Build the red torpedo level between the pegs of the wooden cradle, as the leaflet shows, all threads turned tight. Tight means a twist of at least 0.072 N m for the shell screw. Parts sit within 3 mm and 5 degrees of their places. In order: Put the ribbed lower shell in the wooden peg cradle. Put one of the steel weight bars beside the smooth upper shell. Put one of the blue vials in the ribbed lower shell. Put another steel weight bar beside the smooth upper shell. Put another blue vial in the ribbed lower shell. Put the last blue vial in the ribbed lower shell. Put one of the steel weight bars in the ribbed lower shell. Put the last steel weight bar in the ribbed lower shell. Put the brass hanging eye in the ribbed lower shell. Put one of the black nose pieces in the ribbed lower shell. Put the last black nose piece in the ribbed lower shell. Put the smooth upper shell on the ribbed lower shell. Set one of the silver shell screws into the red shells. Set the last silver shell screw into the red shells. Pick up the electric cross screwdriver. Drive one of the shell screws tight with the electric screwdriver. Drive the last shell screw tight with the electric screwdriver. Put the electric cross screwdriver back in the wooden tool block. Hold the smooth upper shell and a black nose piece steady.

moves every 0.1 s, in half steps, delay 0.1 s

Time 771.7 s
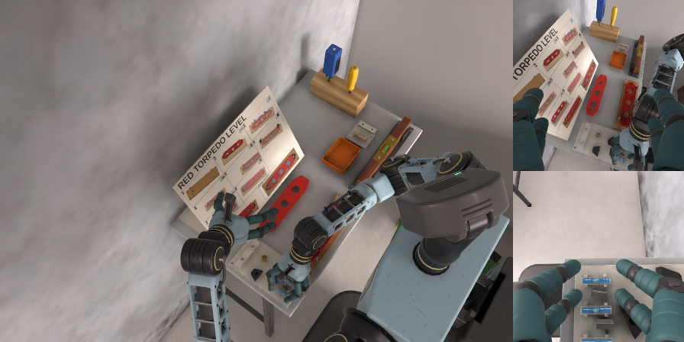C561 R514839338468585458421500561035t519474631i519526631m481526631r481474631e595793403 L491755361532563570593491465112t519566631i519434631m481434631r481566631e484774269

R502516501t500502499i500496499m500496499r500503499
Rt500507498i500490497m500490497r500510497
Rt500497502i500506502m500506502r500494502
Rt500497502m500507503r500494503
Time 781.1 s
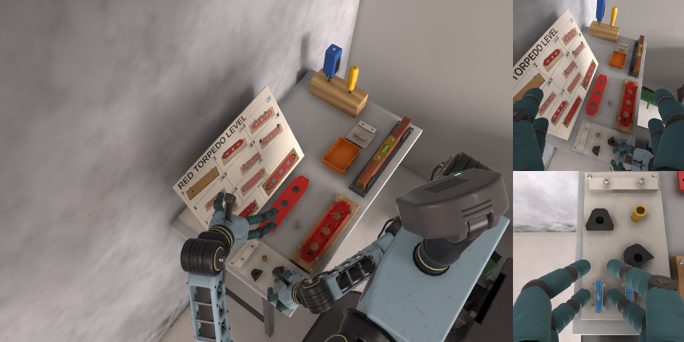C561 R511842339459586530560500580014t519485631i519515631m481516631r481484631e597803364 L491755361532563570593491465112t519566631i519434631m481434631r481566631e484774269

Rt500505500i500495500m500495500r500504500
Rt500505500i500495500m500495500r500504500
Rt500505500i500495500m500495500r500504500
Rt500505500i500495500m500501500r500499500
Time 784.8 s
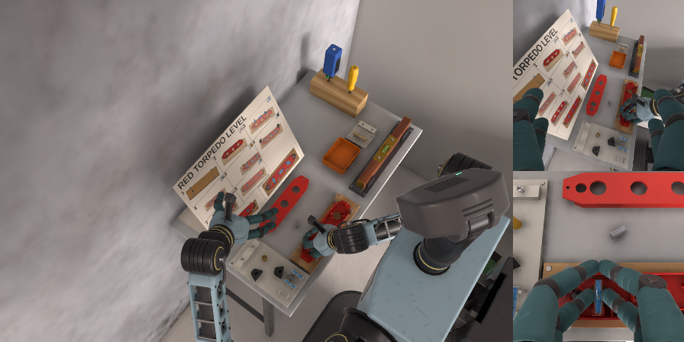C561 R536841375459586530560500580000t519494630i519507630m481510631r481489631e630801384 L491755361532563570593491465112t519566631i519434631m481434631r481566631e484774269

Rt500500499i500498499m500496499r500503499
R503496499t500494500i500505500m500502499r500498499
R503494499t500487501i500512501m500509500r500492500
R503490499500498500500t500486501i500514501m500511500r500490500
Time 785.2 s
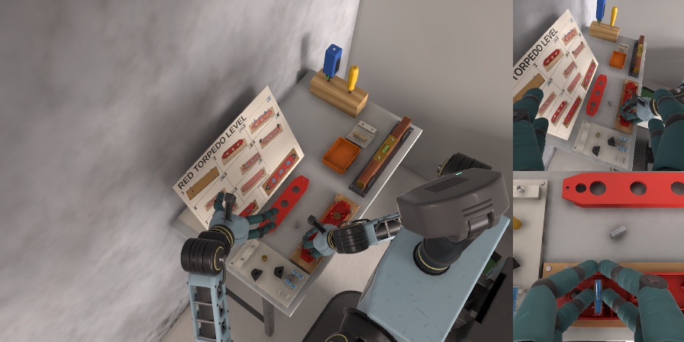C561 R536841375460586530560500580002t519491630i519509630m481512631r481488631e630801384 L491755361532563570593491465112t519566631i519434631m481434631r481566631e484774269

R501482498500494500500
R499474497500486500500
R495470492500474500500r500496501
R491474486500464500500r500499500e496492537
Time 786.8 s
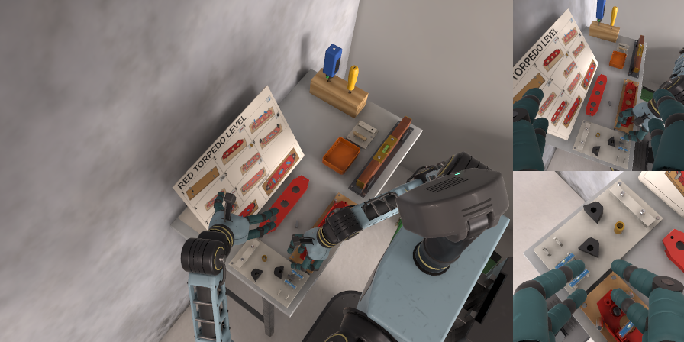C561 R524831358451586489478500598027t519478631i519521631m481522631r481479631e619798398 L491755361532563570593491465112t519566631i519434631m481434631r481566631e484774269

R478502463500452500500
R480502464498452499500
R481504467497450501500
R483506472497450501500
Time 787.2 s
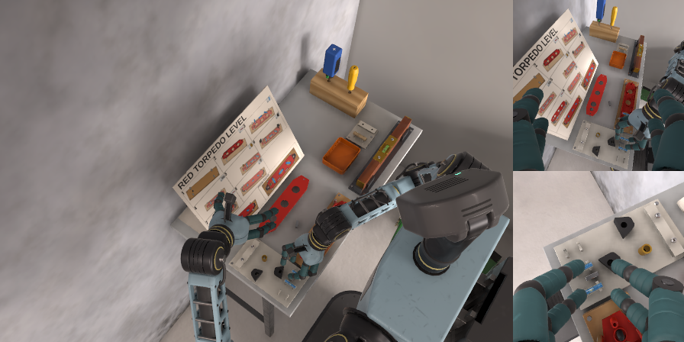C561 R520832351456586476452500588027t519478631i519521631m481522631r481479631e612797401 L491755361532563570593491465112t519566631i519434631m481434631r481566631e484774269

R486508475499452502500
R491508479500454500500
R495510485500460500500
R497510490500468500500
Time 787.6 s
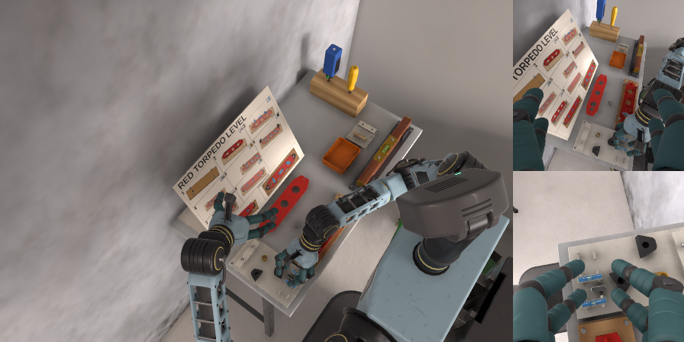C561 R518833347464586464430500571027t519478631i519521631m481522631r481479631e605796403 L491755361532563570593491465112t519566631i519434631m481434631r481566631e484774269

R500508494500480500500
hold
hold
hold
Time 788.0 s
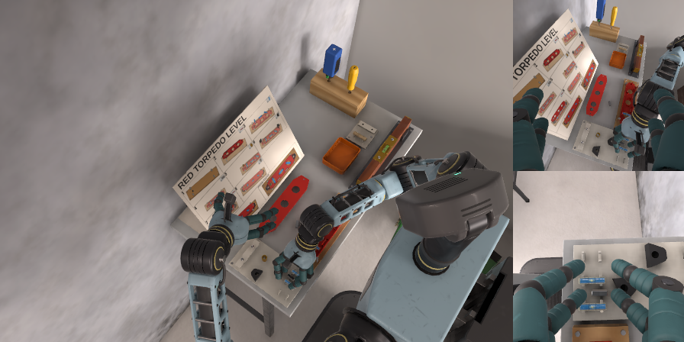C561 R518835346469586461422500562027t519478631i519521631m481522631r481479631e602795404 L491755361532563570593491465112t519566631i519434631m481434631r481566631e484774269

R502512501497502501500
R502526501
R504532501
R504530501
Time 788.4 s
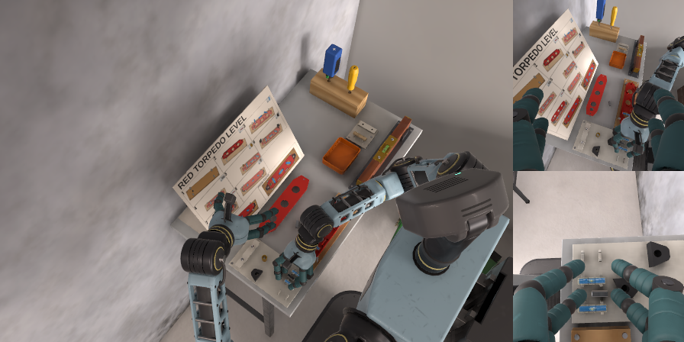C561 R518837346468586460422501563027t519478631i519521631m481522631r481479631e603795403 L491755361532563570593491465112t519566631i519434631m481434631r481566631e484774269

R504524501
R503520499
hold
hold
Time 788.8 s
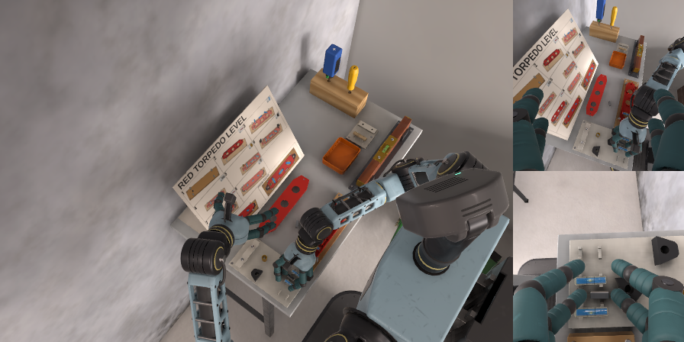C561 R518841346468586460422501563027t519478631i519521631m481522631r481479631e604796403 L491755361532563570593491465112t519566631i519434631m481434631r481566631e484774269

R500504500
Re496496505
hold
Rr500500501
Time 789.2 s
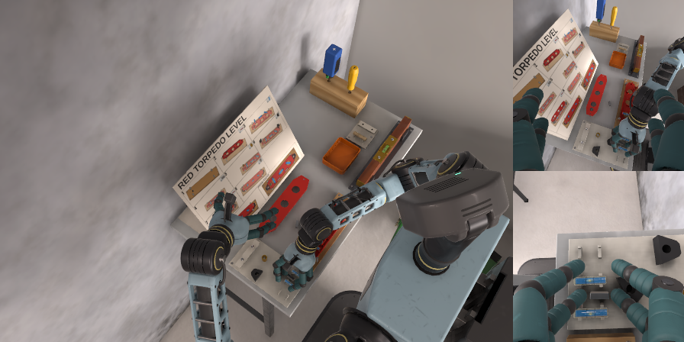C561 R518842346468586460422501563027t519478631i519521631m481522631r481478631e604796403 L491755361532563570593491465112t519566631i519434631m481434631r481566631e484774269

hold
Rt500505500i500494500m500495500r500504501
Rr500505500
R500498500499502502500t500505500m500495500r500506500
Rt500503499i500495498m500495498r500506498
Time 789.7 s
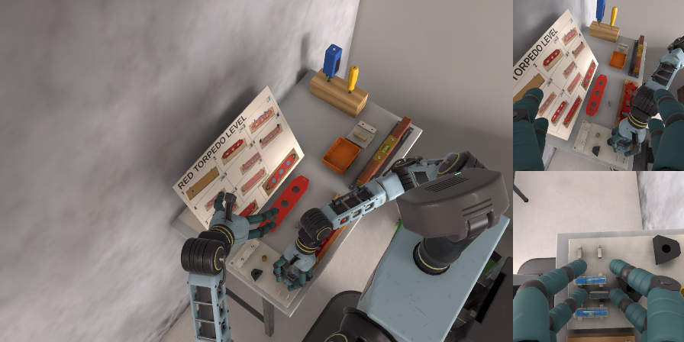C561 R518842346468586460422501563020t519482631i519518631m481519631r481480632e604795403 L491755361532563570593491465112t519566631i519434631m481434631r481566631e484774269

Rt500505498i500491497m500491497r500510497
Rt500501500i500499500m500497500r500502500
R503494499i500502501r500502500
R503484499m500497500
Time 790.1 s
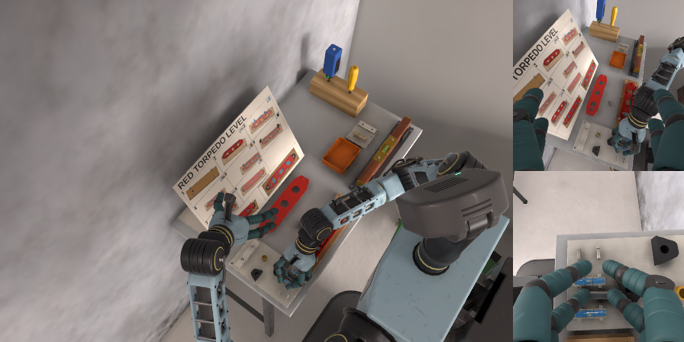C561 R518842346467585460423500564009t519486630i519511630m481517631r481483631e604795403 L491755361532563570593491465112t519566631i519434631m481434631r481566631e484774269

R503476503500506500500r500503499
R503472510500516500500m500496499r500504499
R506474517500528500500
R508476529500538500500m500495499r500505499
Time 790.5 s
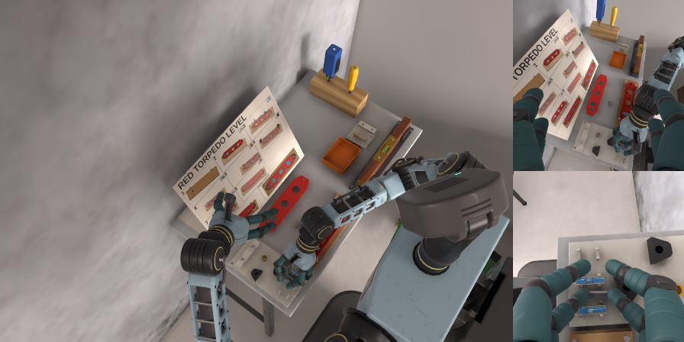C561 R518839347466585461425500566014t519485631i519515631m481518632r481482632e604795404 L491755361532563570593491465112t519566631i519434631m481434631r481566631e484774269

R512476541500546500500
R515478549500548500500m500495498r500505498
R517482560500550500500m500494498r500506498
R520486566502548501500
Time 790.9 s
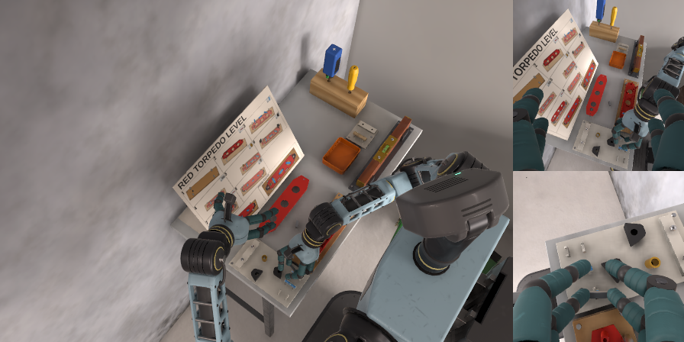C561 R519835353458585470443501582014t519485631i519515631m481517632r481483632e610796403 L491755361532563570593491465112t519566631i519434631m481434631r481566631e484774269

R521488573502548501500r500506498
R522490577502548501500m500494498r500507498e546490509
R524492582500550500500m500493498e545488511
R525496585500550500500r500507497
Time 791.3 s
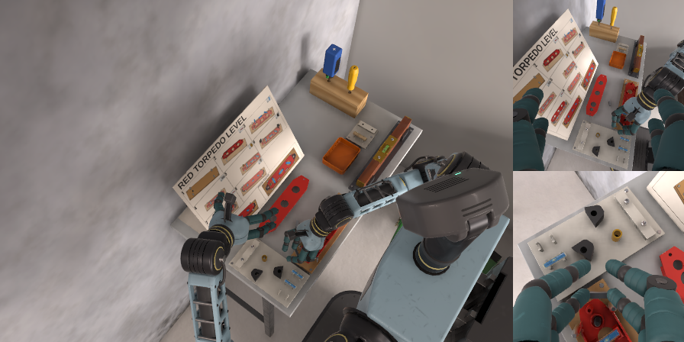C561 R522832365451585483468500595014t519485631i519515631m481517632r481483632e619795404 L491755361532563570593491465112t519566631i519434631m481434631r481566631e484774269

R527500586500550500500
R525502585500548500500m500492497r500508497
R526506583501548498500
R526508581503550499500
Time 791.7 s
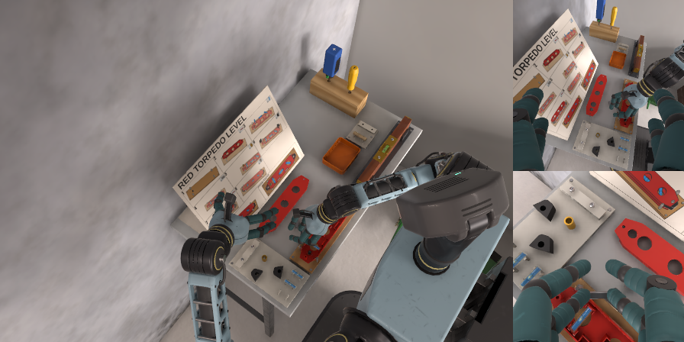C561 R526832380448585497496501600014t519485631i519515631m481517632r481483631e626793406 L491755361532563570593491465112t519566631i519434631m481434631r481566631e484774269

R525510579503550499500m500492497
R523512573502550501500m500491497r500509497e522498493
R521516566500550500500
R520520559500548500500
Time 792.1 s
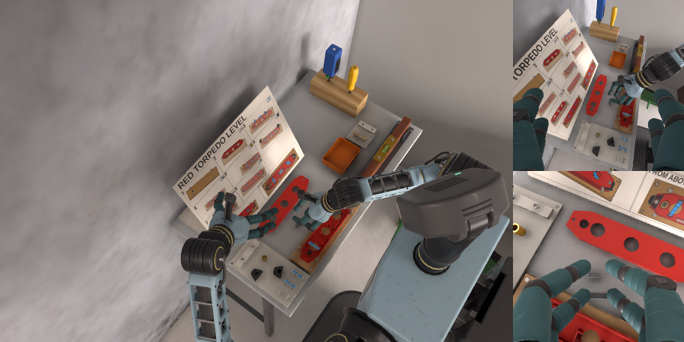C561 R529834394450586512524501597014t519485631i519515631m481517631r481483631e632792405 L491755361532563570593491465112t519566631i519434631m481434631r481566631e484774269

R517522550500548500500
R514524540503546499500m500490497r500510497
R511524528503540499500
R509526516503528499500
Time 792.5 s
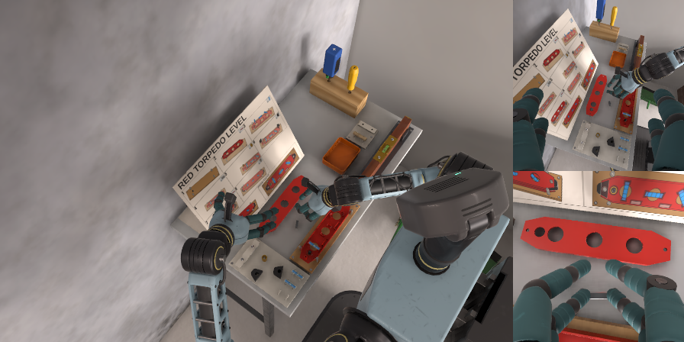C561 R532837403455586525550501587014t519485631i519515631m481517631r481483631e633794401 L491755361532563570593491465112t519566631i519434631m481434631r481566631e484774270

R505526508500518500500m500490496
R503524503m500489496r500511497
R502516501
hold
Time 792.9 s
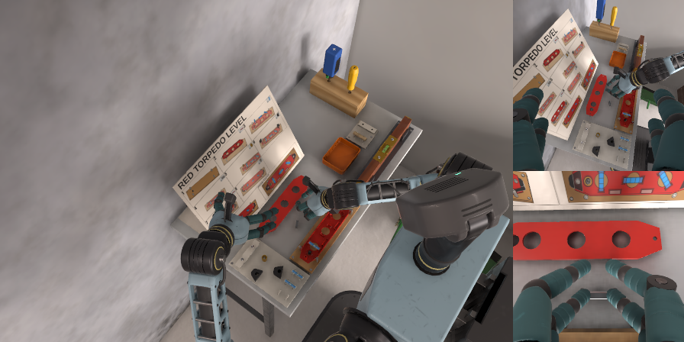C561 R533842406459586531561501579014t519485631i519515631m481517631r481483631e632796397 L491755361532563570593491465112t519566631i519434631m481434631r481566631e484774270

hold
R501500498m500489496r500512496
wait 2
Rt500494500i500506500m500495497r500506497
Rm500496497r500505497
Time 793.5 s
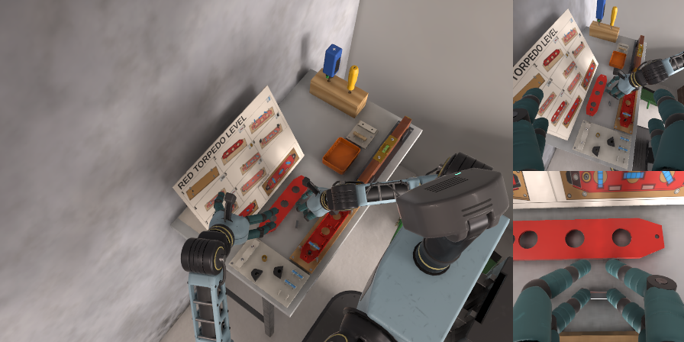C561 R533843406459586531561501579014t519485631i519515631m481517631r481483632e632796397 L491755361532563570593491465112t519566631i519434631m481434631r481566631e484774270

Rm500496497r500504497
Ri500503500m500497497r500503497
Rm500497498
R503500499502500501500m500498499r500502498
